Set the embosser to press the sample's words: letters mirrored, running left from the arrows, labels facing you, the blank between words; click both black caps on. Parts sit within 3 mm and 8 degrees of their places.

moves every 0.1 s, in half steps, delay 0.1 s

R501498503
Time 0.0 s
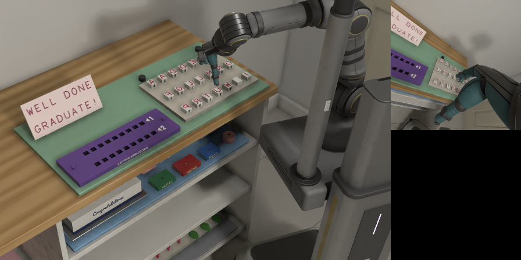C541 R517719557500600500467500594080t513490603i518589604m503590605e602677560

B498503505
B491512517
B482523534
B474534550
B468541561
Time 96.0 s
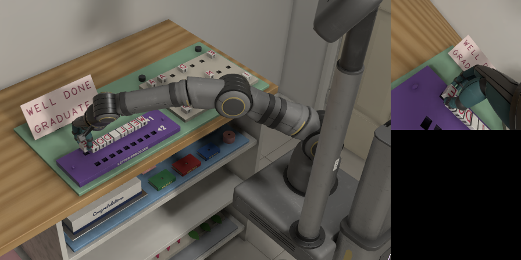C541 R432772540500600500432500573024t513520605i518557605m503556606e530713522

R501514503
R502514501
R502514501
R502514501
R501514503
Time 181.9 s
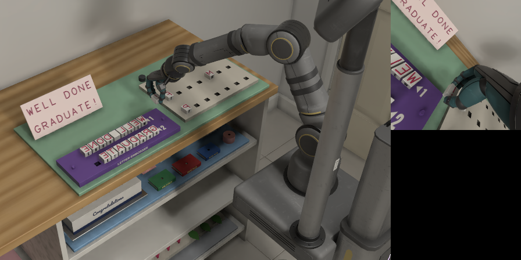C541 R476767585500600500432500573024t514521605i518558605m504558605e559686539

R424500390
R428500392
R432500394
R435500397
R440500399
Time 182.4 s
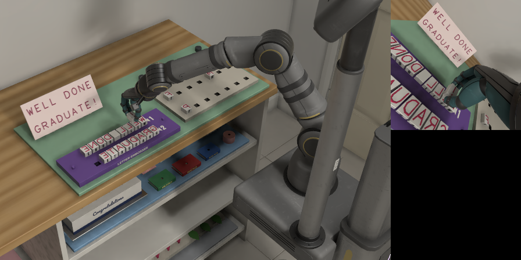C541 R460767563500600500432500573024t514521605i518558605m504558605e550690533

R444500401
R447500404
R448498407
R451502410
R454508414
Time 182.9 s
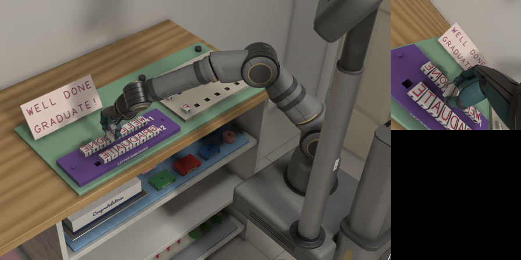C541 R449767543500600500432500573024t514521605i518558605m504558605e542696526

R462514426
R470516442
R481512462t500508498
R489508480
hold
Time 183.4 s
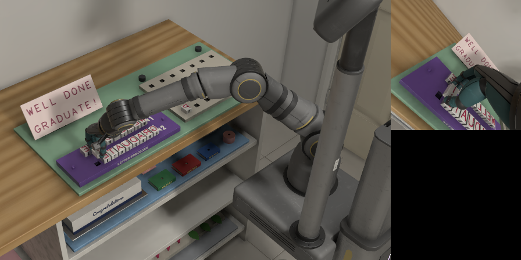C541 R442770530500600500432500573024t514521605i518557605m504558605e537702522

hold
hold
hold
R503502503
R503506503
R503510503
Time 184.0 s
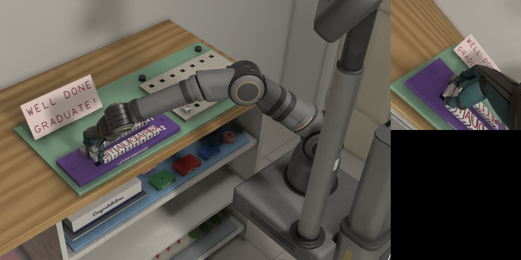C541 R441771529500600500432500573024t513521605i518557605m504558605e536702522

R503512503
R501514503
R501514503
R502514501
R502514501
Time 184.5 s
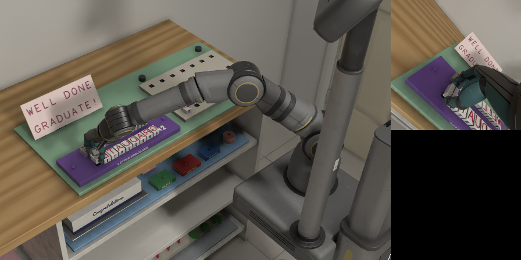C541 R441774530500600500432500573024t513521605i518557605m504558605e536703522

R502514501
R502514501
R502514501
R502510501
hold
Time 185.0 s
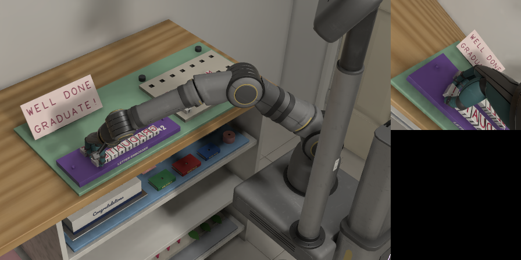C541 R442777530500600500432500573024t513521605i518557605m504558605e535703521

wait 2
Rt500506499i500496499m500498500
R501498503t500502500i500499500m500499500
Rt500499500i500501500m500501500
R499496502t500499500i500502500m500502500
R499484502t500498500i500502500m500503500
R501470503t500498500i500503500m500503500
R504456512500504500500t500494500i500505500m500505500
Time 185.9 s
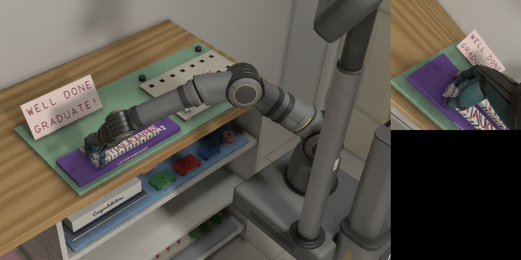C541 R441775530500600500432500573029t513519605i518560605m504561605e535703521

R506452528500506500500i500505500
R512462555500512500500
R517474583500518500500
R523486605500524500500e511492537
R528494620500528500500
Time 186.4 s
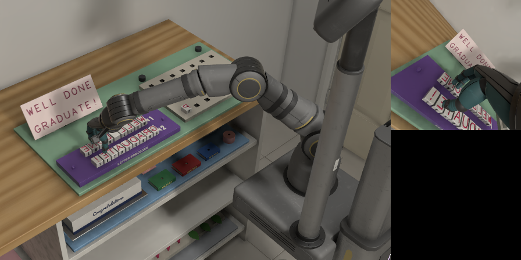C541 R444768541500600500438500579038t513514605i518565605m504565605e538700525

R534498627500530500500
R537498630500530500500
R541498632500530500500
R542498632500528500500
R547500632500528500500
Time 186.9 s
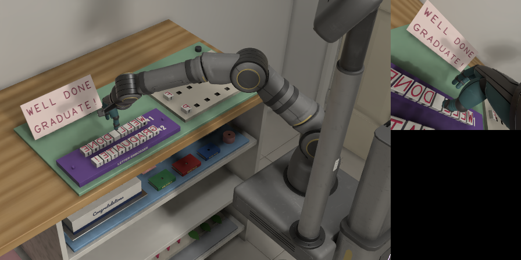C541 R451768567500600500456500590038t513513605i518565605m504565605e540700533

R549498631500528500500
R554498631500530500500
R557498630500530500500
R559500629502530501500
R563500626502530501500
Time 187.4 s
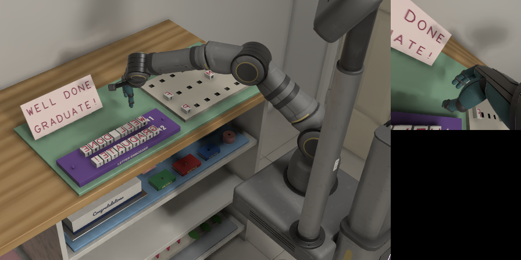C541 R461768593500600500475500597038t513513605i518565605m504565605e542701541

R565500620500528500500
R563498613500528500500
R555498592500522500500
R542498570500518500500
R526498541
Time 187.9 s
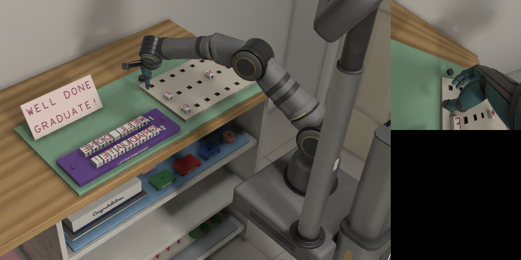C541 R473768614500600500492500600038t513513605i518565605m504565605e543703548

hold
hold
hold
hold
B501500500
B509497500
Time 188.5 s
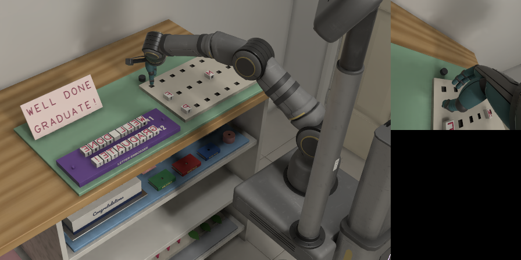C541 R474768616500600500495500600038t513513605i518565605m504565605e544703549

B524493500
B538489500
B545487500
B541488500
B529492500
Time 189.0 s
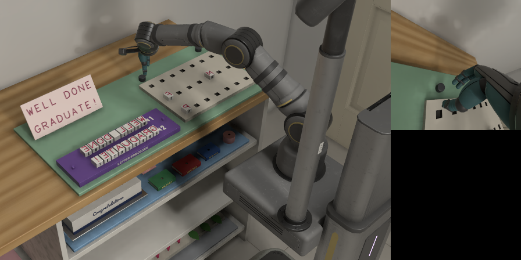C541 R466768634500600500495500600038t513513605i518565605m504565605e536703566

hold
hold
R504496495
hold
hold
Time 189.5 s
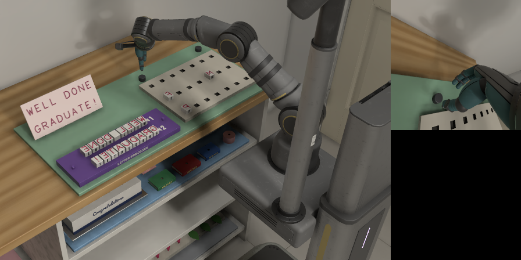C541 R465768636500600500495500600038t513513605i518565605m504565605e534703569

hold
hold
R500522500
R501542498
R499546497
R499534497
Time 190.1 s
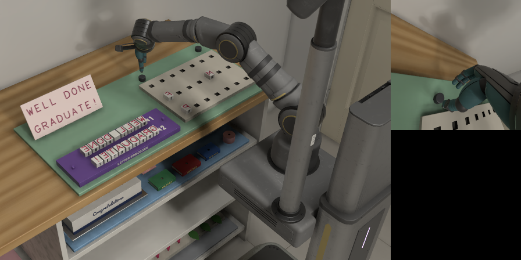C541 R465772635500600500495500600038t513513605i518565605m504565605e533705569

hold
hold
hold
R502500501
hold
hold
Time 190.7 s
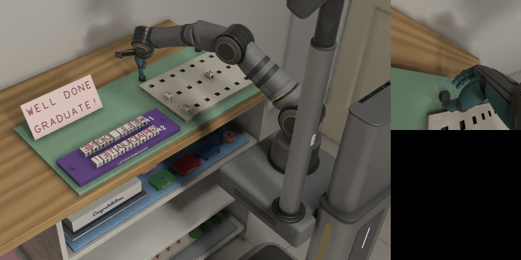C541 R465775635500600500495500600038t513513605i518565605m504565605e533705569

hold
hold
R502498501
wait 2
R502512501t500507500i500495500m500495500
R502526501
R502534501t500507500i500495500m500495500
R502532501t500506500i500494500m500495500
R500522500t500505500i500494500m500495500
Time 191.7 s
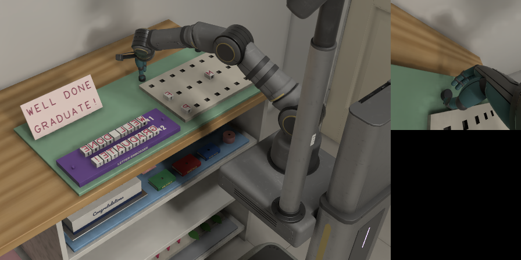C541 R465779635500600500495500600027t513520605i518560605m504560605e532707569

Rt500505500i500494500m500495500
Rt500505500i500494500m500495500
Rt500499500i500499500m500495500
Rt500504499i500497499m500499500
Rt500509497i500495498m500499499
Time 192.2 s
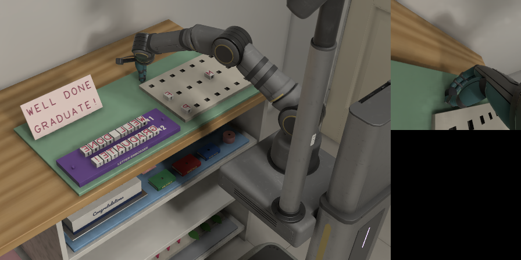C541 R465781635500600500495500600019t513522605i518555606m504554606e531707569

Rm500500499
Rt500507498i500497499
hold
Ri499496499m500498499
R502492501t501506499
R502478501
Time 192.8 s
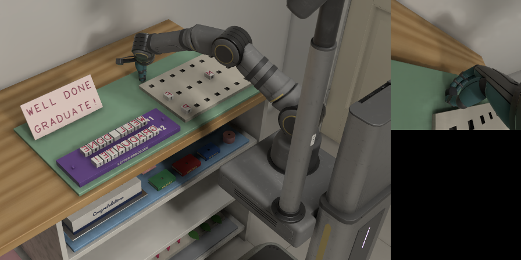C541 R465781635500600500495500600018t513524604i518554605m504555605e531707569

R504464495500498500500
R506452485500494500500
R514450462500486500500t501507498
R521452435500476500500i500495499
R529458408500466500500
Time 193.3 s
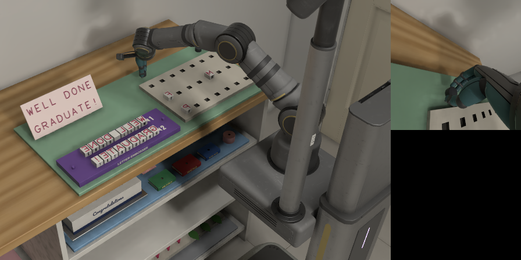C541 R466774632500600500490500600018t513524605i518555605m503555605e536700566

R535468389500460500500t500507498
R542478379500456500500
R544488373498456499500
R545494371498456499500
R547498370498456499500
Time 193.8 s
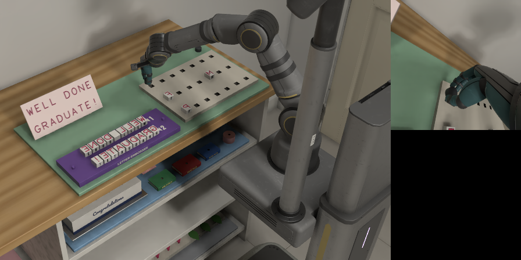C541 R473768609500600500463499593017t513525604i518555606m503555605e550684554

R547504370498456499500
R549510371498456499500
R546516385498460499500
R538518408498468499500
R527516440498478499500
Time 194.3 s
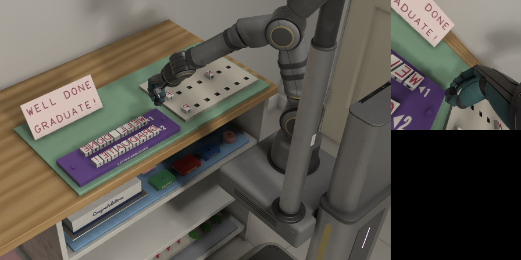C541 R482770583499600500437499578017t513525604i518555606m503555605e564678546

R516510468
hold
hold
hold
hold
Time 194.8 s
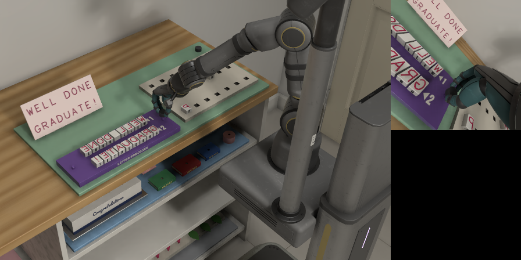C541 R485771577500600499431500573017t513525604i518555606m503555605e566678544

hold
hold
hold
R498500504
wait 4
R501502503
R503506503
R502510505
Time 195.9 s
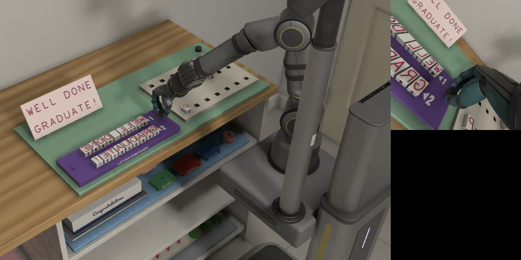C541 R484772577500600499432500573017t513525604i518555606m503555605e565678545

R502512505
R502514505
R503514503
R501516503
R501514503
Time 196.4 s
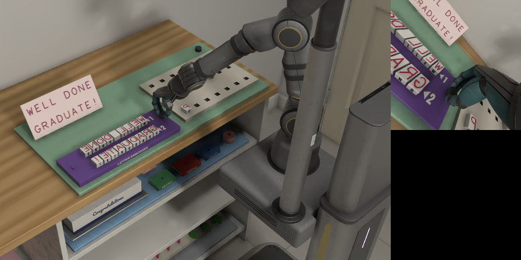C541 R485774578500600499432500573017t513525604i518555606m503555605e564678545

R499514502
hold
hold
hold
hold
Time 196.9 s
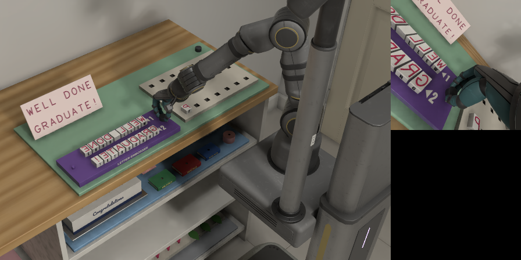C541 R485776578500600499432500573017t513524604i518554606m503555605e562678546

Rt500505499i499496499
R501498503t500501500i500499500m500499500
Rt500499500i500501500m500501500
R501496503t500499500i500502500m500502500
R502488501t500498500i500502500m500503500
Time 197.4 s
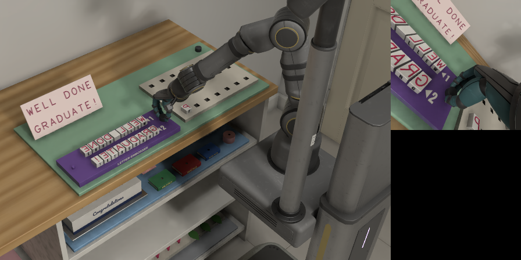C541 R485776578500600499432500573020t513523605i518556606m503556605e563678546

R499480502t500498500i500503500m500503500
R498478504502500501500t500497500i500503500
R497482507i500503500m500502500
Rt500498500
hold
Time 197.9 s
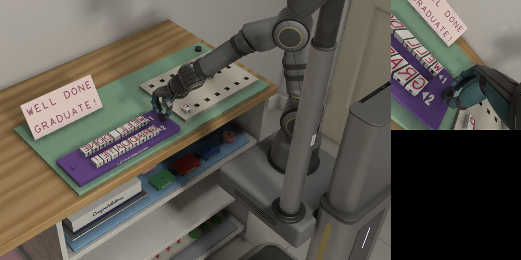C541 R484773579499600500432499573027t513520605i518560606m503559605e564678545

hold
R501498503
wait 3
Rt500506500i500493500m500496501
hold
Ri500493500m500495500
Rt500505500i500493500m500494500
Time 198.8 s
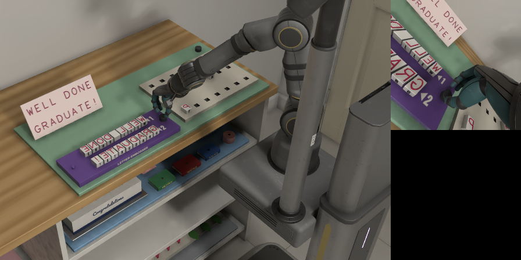C541 R484773579499600500432499573019t513524605i518554606m503556606e564678545

Rt500504500i500493500m500494500
Rt500504500i500493500m500494500
Rt500505500i500492500m500494500
Rt500505500i500494499m500494499
Rt500505500m500494499
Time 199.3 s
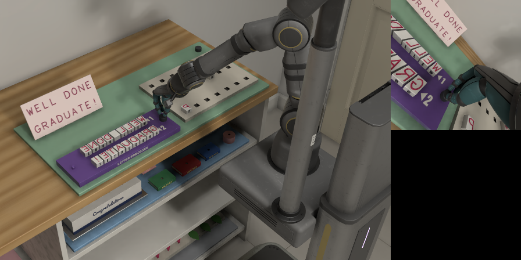C541 R484773579499600500432499573004t513530605i518545606m503548606e564678545

Rt500505500m500495500
R499502502t500505500
R499506502t500505498i499497499m500499499
R499512502t501509497i499494498m500498498
R502516501t500505498i499496499m500499499
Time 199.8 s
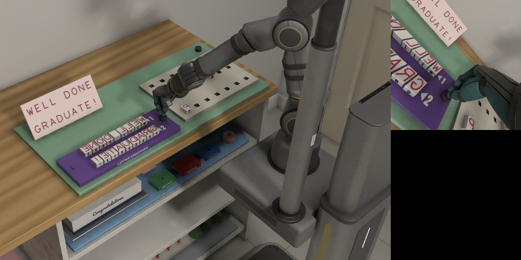C541 R484773579500600500432499573000t513535605i518543605m503542605e564678545

R502518501
R501524503t501507498i499494498m500498500
R501528503499500497500
hold
hold
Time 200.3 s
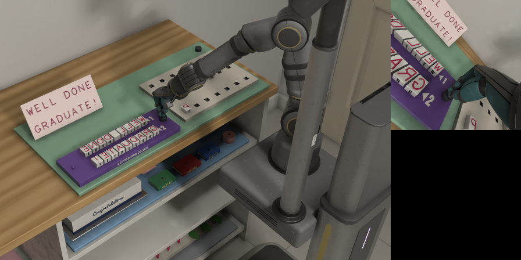C541 R484774578499600500431499573000t512536604i517542606m503542605e563678546

Ri500494498
hold
hold
R502510505t501503499i500497499m500501500
R501496507t501493501i500507501m500510501
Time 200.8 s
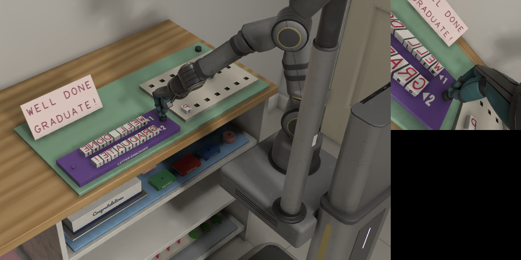C541 R484774578499600500431500573000t512536604i518542606m503542605e563678546

R502480516t501481501i501518501m500516501
R502464531t500478501i501522500m500519501
R503460560t500481500i500518499m500514500
R504470588t500490499m500510499
R507484613i499504499
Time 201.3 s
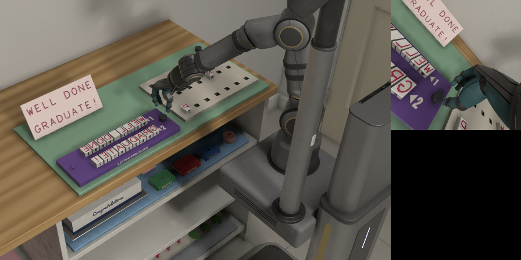C541 R485769586500600500432500573035t513515605i518563606m503562605e565678546

R512494628m500503500
R519498636
R525498638
R529498638
R532498637
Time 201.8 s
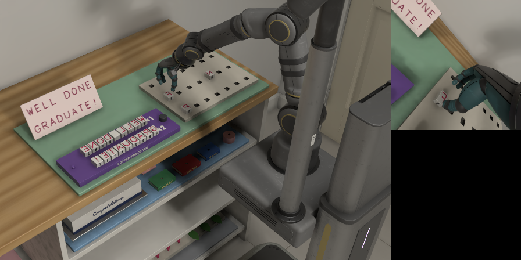C541 R488768612500600499432501573039t513513604i518565605m503565605e562680556

R535500634
R539500631
R543500626
R544500624
R545500621
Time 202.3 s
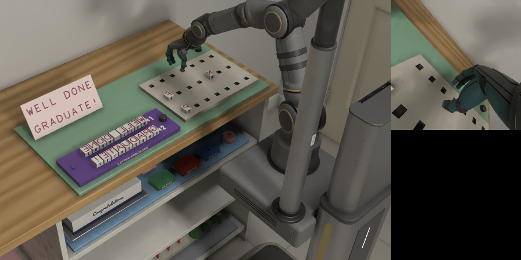C541 R496768639500600500431500573039t513513604i518565605m503565605e563686570

R544500618e524540573
R546500614
R546502614
R545514612
R545526610
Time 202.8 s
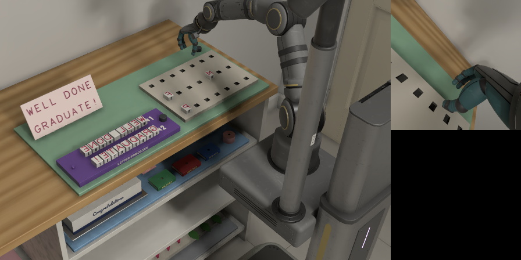C541 R505769662500600500431500573039t513513604i518565605m503565605e567695585

R545534605
R542532598
R534526579
R525520560
R516512535
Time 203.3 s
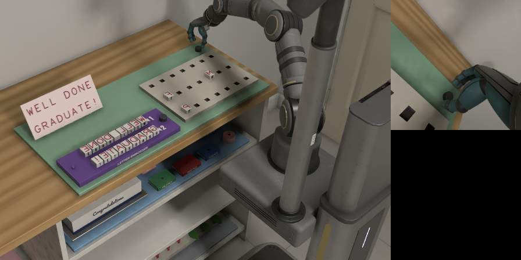C541 R512774680500600499431500573039t513513604i518565605m503565605e568709596

R508506518
hold
hold
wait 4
R499498497
hold
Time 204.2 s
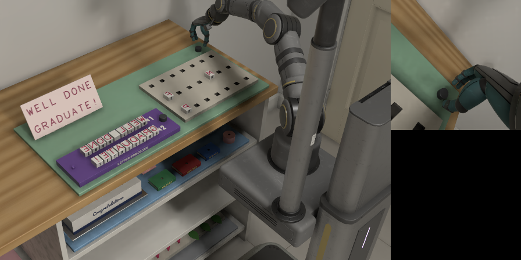C541 R513775682500600500431500573039t513513604i518565605m503565605e568711597

hold
hold
hold
R497514497
R492526494
R492536494
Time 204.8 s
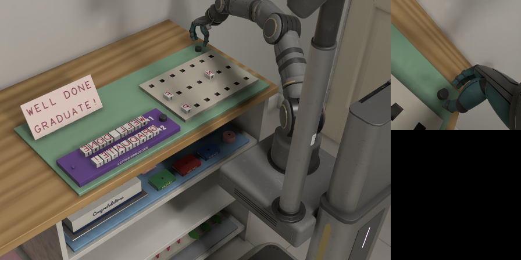C541 R513776682500600500431500573039t513513604i518565605m503565605e568711597

R494534498
R498524499
hold
hold
hold
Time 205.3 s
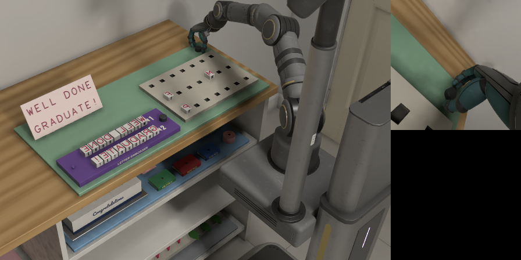C541 R512781681500600500432500573039t513513604i518565605m503565605e568712598

hold
Rt500503500i500497500m500497500
Rt500505500i500495500m500495500
hold
Rt500504500i500495500m500495500
Rt500504500i500495500m500495500
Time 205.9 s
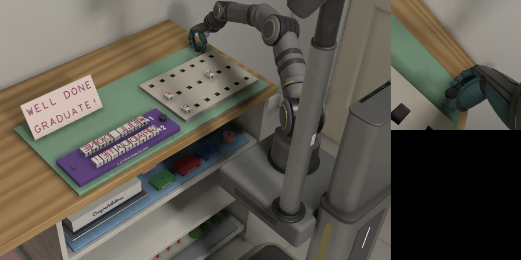C541 R512781681500600500431500573029t513518604i518560605m503560605e568712598

Ri500495500m500495500
Rt500503500i500495500m500495500
Rt500503500i500495500m500495500
Rt500503500i500495500m500495500
Rt500499500i500497500m500495500
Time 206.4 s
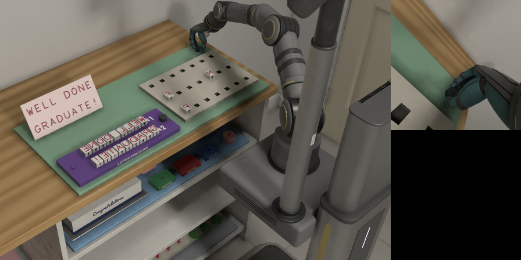C541 R512781681500600500431500573019t513521604i518553606m503553606e568712598

Rt500501500i500499500m500499500
Rt500506499i500497499m501499499
Rt501510498i500496499
Rt501508499i500497499
Rt501508499i500496499m500497499
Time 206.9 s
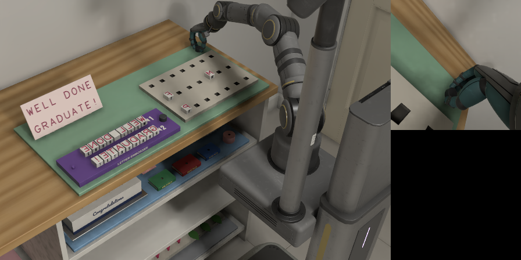C541 R512781681500600500431500573018t513522604i518552606m504553605e568712598

Ri500495499
Rm500496499
Ri499495498
hold
Rt501508498
hold
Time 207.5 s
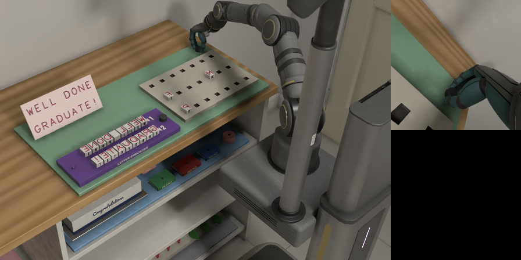C541 R512781681500600500431500573017t513522605i518552605m504552606e568712598

R500492500
R500478500
R500464494
R501454481
R492450458
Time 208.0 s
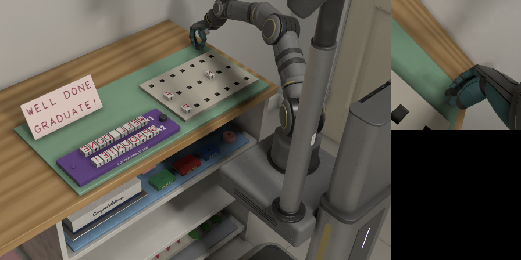C541 R512777680500600500431500573017t513522605i517552605m504552606e568710597

R475452429500498500500
R457458406500496500500
R445468388500494500500
R438478379500494500500
R433488375500494500500
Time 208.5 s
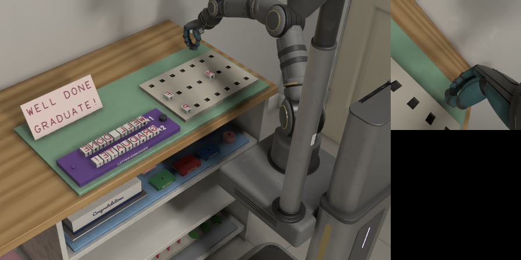C541 R504769662500600501430499571017t513522605i517552605m504552606e567696586

R431494374498494499500
R430498376498494499500
R430500376498494499500
R430500376500494500500
R430500376500492500500
